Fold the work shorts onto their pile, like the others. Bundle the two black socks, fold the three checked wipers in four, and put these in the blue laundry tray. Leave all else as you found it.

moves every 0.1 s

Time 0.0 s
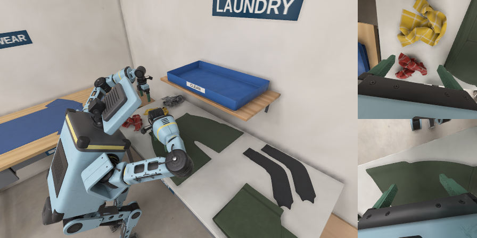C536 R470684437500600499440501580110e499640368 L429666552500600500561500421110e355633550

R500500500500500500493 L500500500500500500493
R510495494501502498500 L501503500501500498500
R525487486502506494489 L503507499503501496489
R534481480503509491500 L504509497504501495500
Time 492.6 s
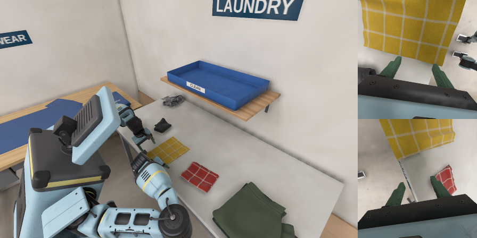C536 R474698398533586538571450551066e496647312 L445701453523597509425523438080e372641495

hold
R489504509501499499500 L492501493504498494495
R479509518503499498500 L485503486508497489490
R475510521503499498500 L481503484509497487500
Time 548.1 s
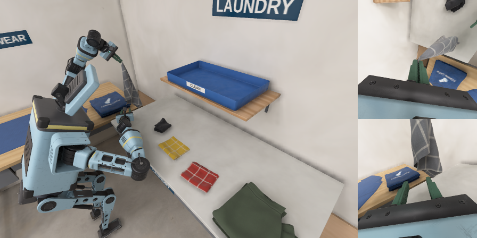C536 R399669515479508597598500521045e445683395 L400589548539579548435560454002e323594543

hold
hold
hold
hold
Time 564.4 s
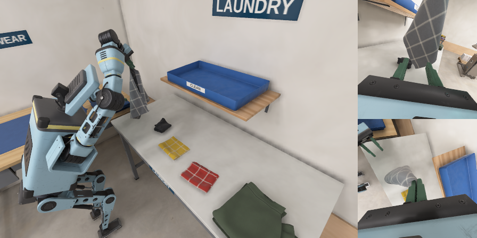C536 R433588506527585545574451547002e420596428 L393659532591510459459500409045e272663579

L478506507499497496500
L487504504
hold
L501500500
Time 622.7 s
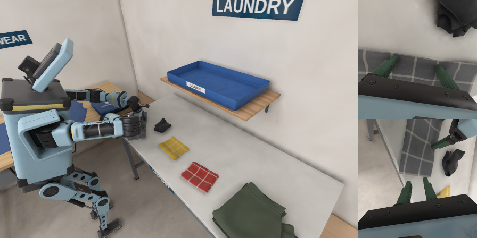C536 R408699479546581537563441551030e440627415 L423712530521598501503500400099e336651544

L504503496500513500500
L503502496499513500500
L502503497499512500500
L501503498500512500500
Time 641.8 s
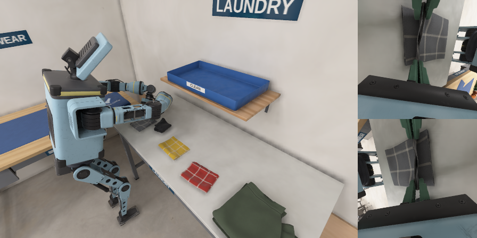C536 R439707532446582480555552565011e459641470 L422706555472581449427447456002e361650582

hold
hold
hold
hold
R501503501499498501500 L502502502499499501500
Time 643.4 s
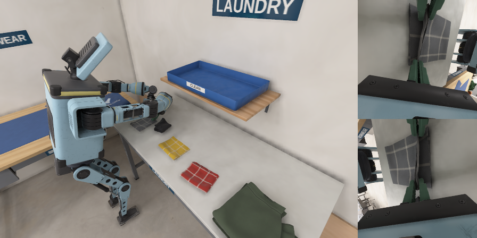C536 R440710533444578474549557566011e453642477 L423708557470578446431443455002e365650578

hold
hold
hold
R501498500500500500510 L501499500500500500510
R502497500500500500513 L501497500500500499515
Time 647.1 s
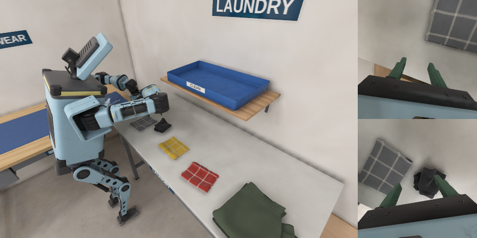C536 R449690523511599513599489502087e474616448 L413695572522597509431522431056e331639599

R509502491505515502506e505500484 L492501505505499498503
R509502490505515502500 L493501505505499498500
R510501490505515501506 L493502505506499498500
R511503489505515501500 L493502505506499498500
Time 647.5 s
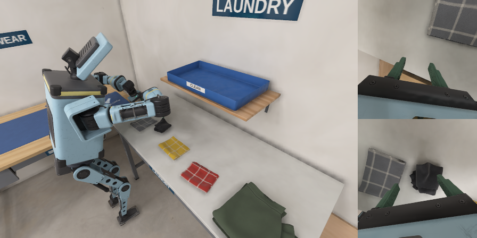C536 R453691519512598518598492481098e476617440 L411695574525596516433529432059e328639600

R512503489505515502506 L493501505505499498504
R512503488505515502500 L493502505505499498500
R512504488505515502505 L493502504505498498500
R513506488505515502500 L494502504506498498500
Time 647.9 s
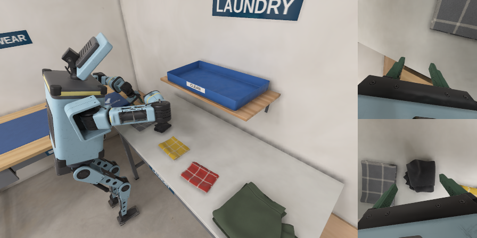C536 R458692513515596523590497456110e477619432 L407696577528593525436538433063e325640600

R513506488505514501500 L495502504505499498500
R508504492503509501500 L497501502503500499500
L499500501501500500503
hold
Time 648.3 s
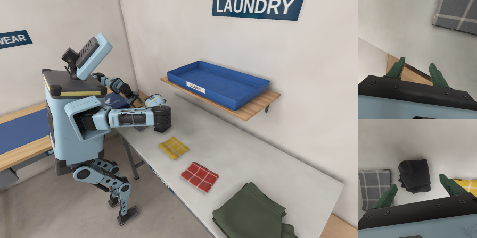C536 R462694510517595525583501444110e477621426 L406696578529591530437542435065e324640600

hold
hold
hold
R500510507500499499500
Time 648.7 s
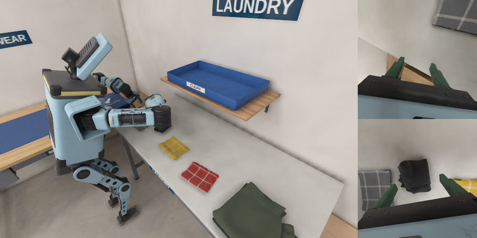C536 R462694510517595525583500444110e477621426 L406696578529591530437542435066e324640600

R500521513501497499500
R500525511e498510513
R501522507
R502519505500499499500
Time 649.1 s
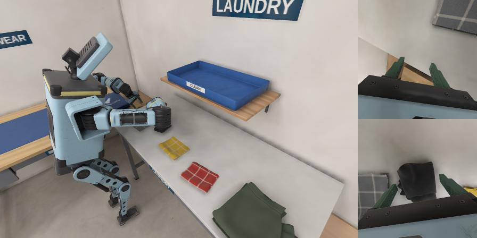C536 R462704514517595526584500446110e477626432 L406697578529591530437542435066e324641600

R501519503
R501518502500500500500
R501516502
R501509501
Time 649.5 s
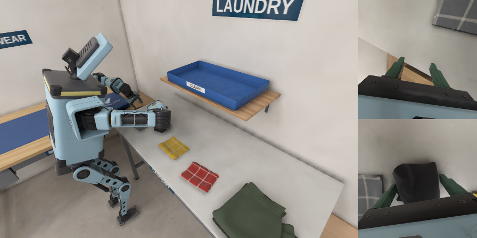C536 R462711516517595526585500447110e476630434 L406696578529591530437542435066e324640600

hold
hold
hold
hold
R500500500500500500496
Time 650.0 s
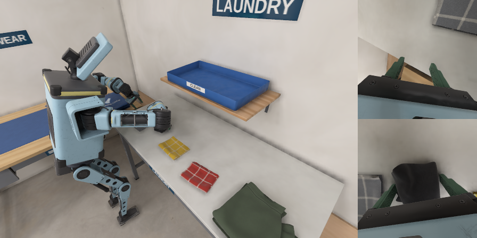C536 R463712516517595526585500447108e476631434 L406696578529591530437542435066e324640600

hold
R500500500500500500496
hold
R500500500500500500496
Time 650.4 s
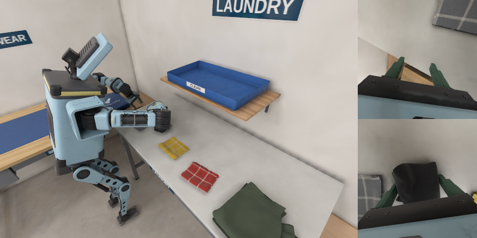C536 R463712516517595526585500447098e476631434 L406696578529591530437542435066e324640600

hold
hold
hold
R500500500500500500496
hold
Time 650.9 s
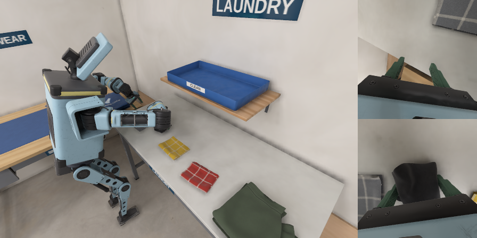C536 R462712516517595526585500447094e476631434 L406696578529591530437542435066e324640600

R500500500500500500496
hold
R500500500500500500496
hold
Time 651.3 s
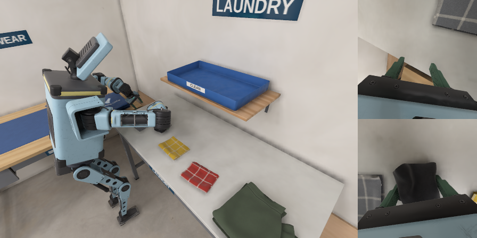C536 R462712516517595526585500447086e476631434 L406696578529591530437542435066e324640600

hold
hold
R500500500500500500496
hold
R500500500500500500496
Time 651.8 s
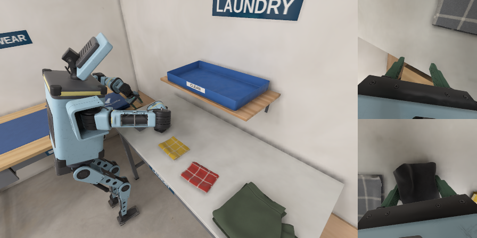C536 R462712516517595526585500447078e476631434 L406696578529591530437542435066e324640600

hold
R500501500500500500496
hold
hold
hold
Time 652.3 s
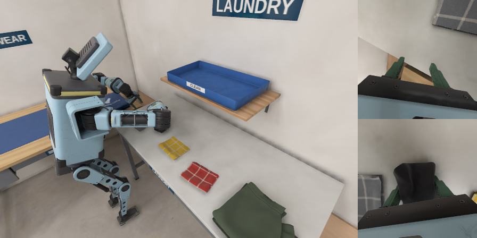C536 R463712516517595526585500447074e476631434 L406696578529591530437542435066e324640600

R500500500500500500496
hold
R500500500500500500496
hold
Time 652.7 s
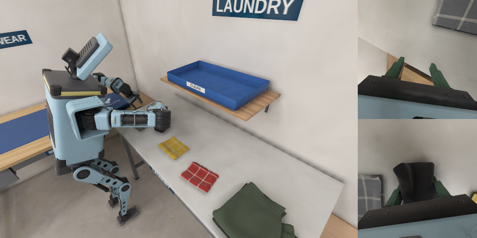C536 R462712516517595526585500447066e476631434 L406696578529591530437542435066e324640600

R500500500500500500496
hold
R500500500500500500497
hold
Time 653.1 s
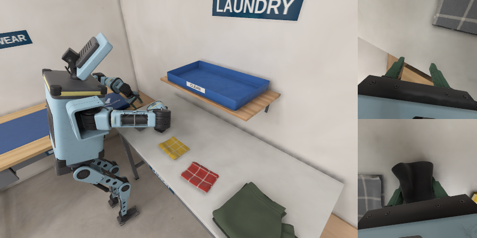C536 R462712516517595526585500447060e476631434 L406696578529591530437542435066e324640600

hold
hold
R500500500500500500496
hold
R500500500500500500496
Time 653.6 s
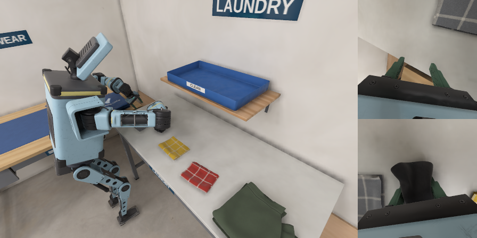C536 R462712516517595526585500447056e476631434 L406696578529591530437542435066e324640600

hold
R500500500500500500497
hold
hold
hold
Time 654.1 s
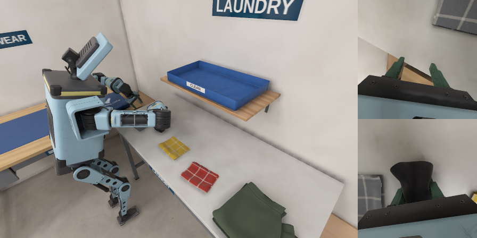C536 R462712516517595526585500447049e476631434 L406696578529591530437542435066e324640600

R500501500500500500496
hold
R500500500500500500496
R500500500
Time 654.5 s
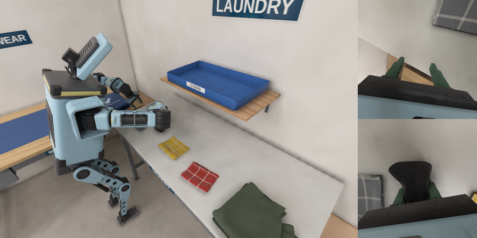C536 R462712516517595526585500447042e476631434 L406696578529591530437542435066e324640600

R500500500500500500497
hold
hold
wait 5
R500501500500500500496
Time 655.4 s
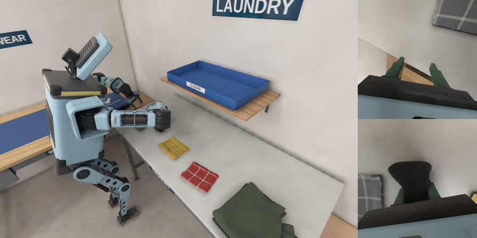C536 R462712516517595526585500447039e476631433 L406696578529591530437542435066e324640600

hold
R500500500500500500496
hold
R500500500500500500496
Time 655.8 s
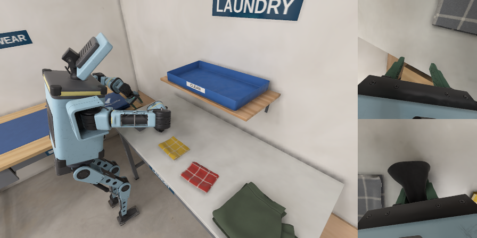C536 R462712516517595527585500447029e476631433 L406696578529591530437542435066e324640600

hold
R500501500500500500497
hold
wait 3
R500500500
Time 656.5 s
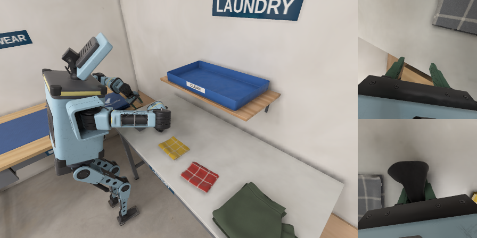C536 R462712516517595527585500447027e476631433 L406696578529591530437542435066e324640600

R500496500
R500489499
R499483498
R498480498
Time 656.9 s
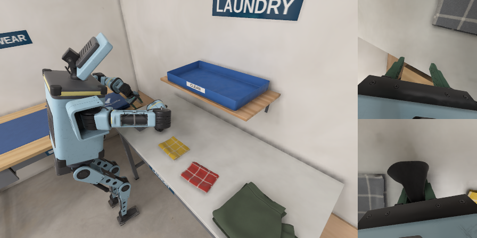C536 R462709515517595526585500447027e476629432 L406697578529591530437542435066e324640600

R499478497
R499477495500502500500
R499475494500504500500
R498474492500504500500e502484492
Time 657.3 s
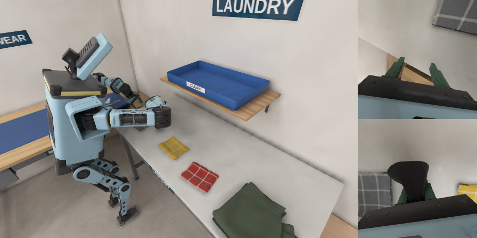C536 R462698513518595526583500444027e477624429 L406696578529591530437542435066e324640600

R498472489500504500500e502482490
R498471487500504500500
R498477490500503500500
R499488496
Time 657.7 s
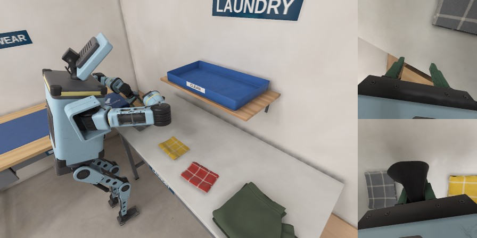C536 R461686509520595526580500440027e478618425 L406696578529591530437542435066e324641600

R500498499500500500500
hold
hold
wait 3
B499499500
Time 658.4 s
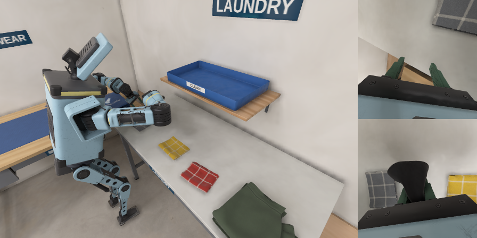C536 R461685508520595526580500440027e478617424 L406696578529591530437542435066e324641600

B499498500
B498496500
B497495500
B496494500
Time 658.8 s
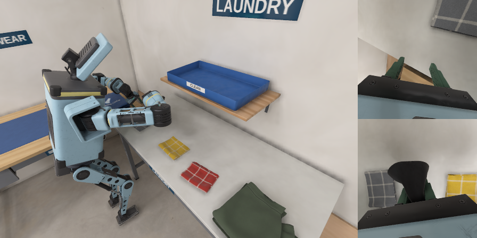C536 R461685507520595526580500440027e478617423 L406697576529591530437542435066e324641598

B496494500
B496493500
B496492500
B495491500
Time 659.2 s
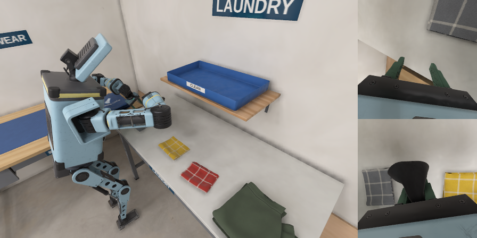C536 R462685503520595526580500440027e479617419 L407697573529591530437542435066e325641595

B495491500
B495491500
B495491501
B495492501
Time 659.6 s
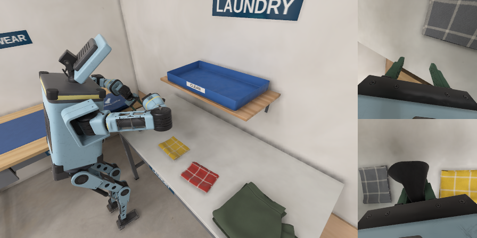C536 R462685499520595526580500440027e479617415 L407696568529591530437542435066e325641590

B495492500
B495493500
B496494500
B497494500
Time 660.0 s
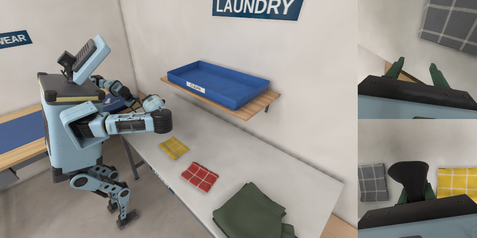C536 R463685495520595526580500440027e480617411 L408696564529591530437542435066e325641587

B497495500
B498497500
B499498500
hold
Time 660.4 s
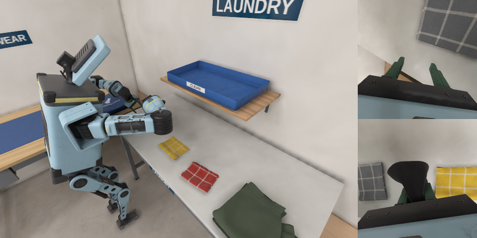C536 R463685493520595526580500440027e480617409 L408696562529591530437542435066e326641585

hold
B499498500
B498497500
B497495500
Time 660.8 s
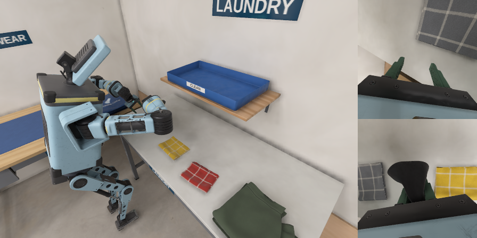C536 R463685493520595526580500440027e480617408 L408697562529591530437542435066e326641584

B496494500
R500500500 B496493500
B496493500
B495492500
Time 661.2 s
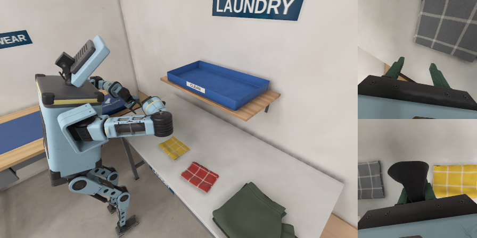C536 R464685489520595526580500440027e481617405 L409696558529591530437542435066e326641581

B495492500
B495492500
B495491500
B495491500
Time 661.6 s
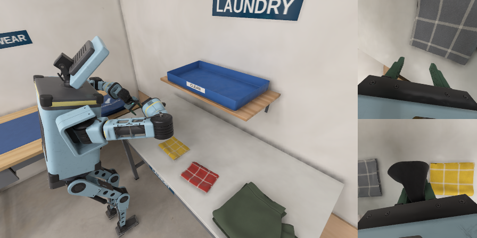C536 R464685485520595526580500440027e481617401 L409696555529591530437542435066e327641576

B495492500
B496493500
B496494501
B497495501
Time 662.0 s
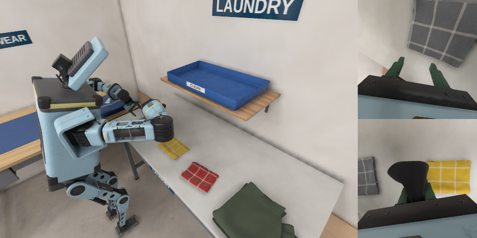C536 R465685481520595526580500440027e482617397 L410696550529591530437542435066e327641573

B497495500
hold
B499498500
hold
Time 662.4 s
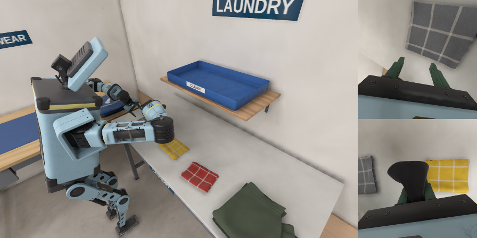C536 R465685479520595526580500440027e482617395 L410696549529591530437542435066e328641571

hold
B499498500
B498496500
B497495500
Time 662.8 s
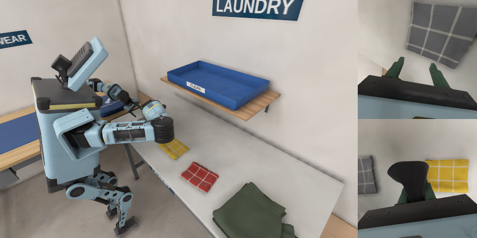C536 R465685479520595526580500440027e482617395 L410697548529591530437542434066e328641570

B496495500
B496494500
B496493500
B495492500
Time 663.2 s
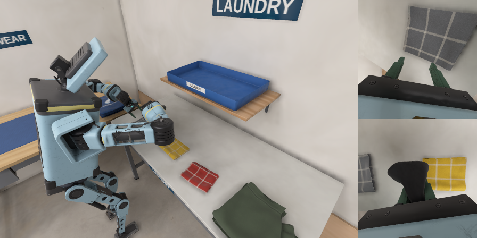C536 R465685476520595526580500440027e483617391 L410697545529591530437542434066e328641567

B495491500
B495491500
B495491500
B495491500
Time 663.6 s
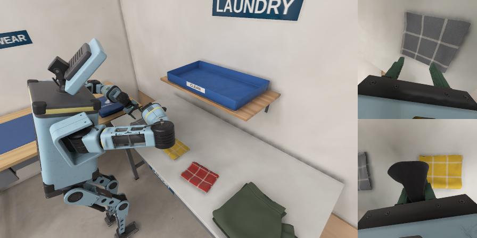C536 R466685471520595526580500440027e484617387 L411696540529591530437542435066e329641562

B495492500
B495492500
B495492500
B496493501
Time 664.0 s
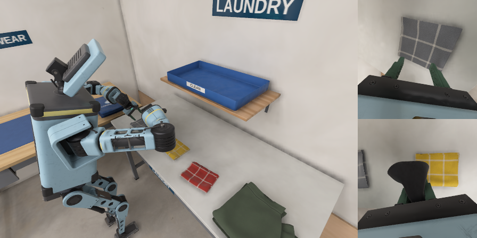C536 R467685467520595526580500440027e484617383 L412696536529591530437542435066e330641558

B497494501
B497495500
B497496500
B498497500
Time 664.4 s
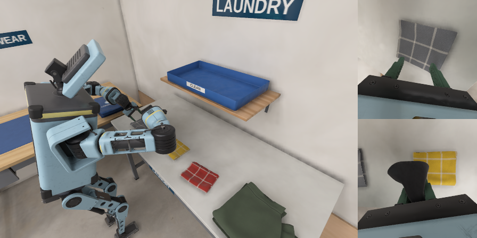C536 R467685464520595526580500440027e485617380 L412697534529591530437542434066e330641555

hold
hold
B499498500
B498496500
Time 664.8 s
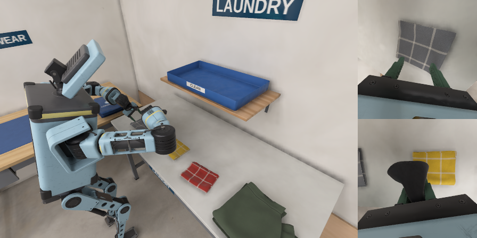C536 R467685464520595526580500440027e485617380 L412697533529591530437542434066e330641555

B497495500
B496493500
B495492500
B495492500
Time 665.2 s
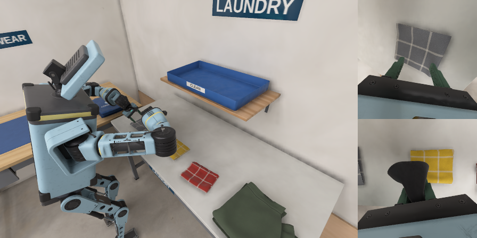C536 R468685461520595526580500440027e485617376 L413697530529591530437542434066e331641552

B496493500
B496494500
B497496500
B499498500
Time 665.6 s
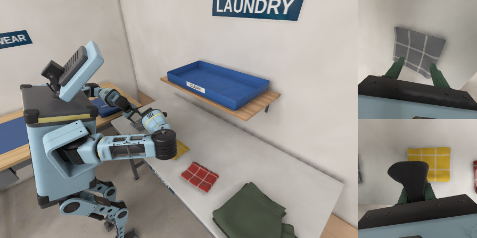C536 R468685457520595526580500440027e486617373 L413696526529591530437542434066e331641548

hold
hold
hold
hold
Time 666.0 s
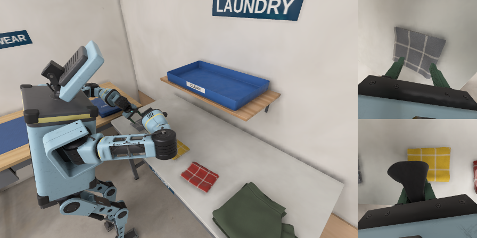C536 R469685457520595526580500440027e486617373 L413697526529591530437542434066e331641548

L500501500
L500509501
L501517501
L501521501500501500500
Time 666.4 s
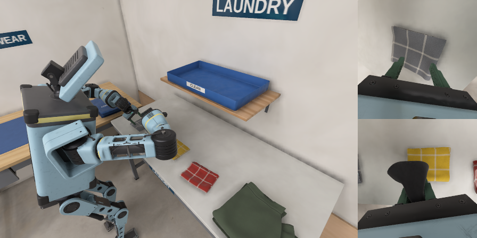C536 R468685457520595526580500440027e486617373 L413700527529591530437542434066e331642548

L501519501
L500512501
hold
hold
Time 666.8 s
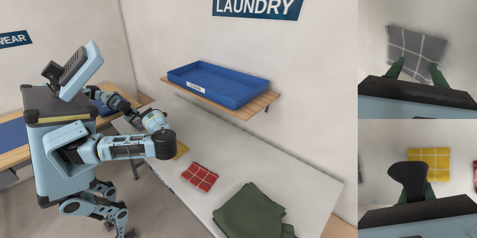C536 R468685457520595526580500440027e486617373 L414706527529591530437542435066e331645547

hold
L500501500
hold
L500502500
L501502500
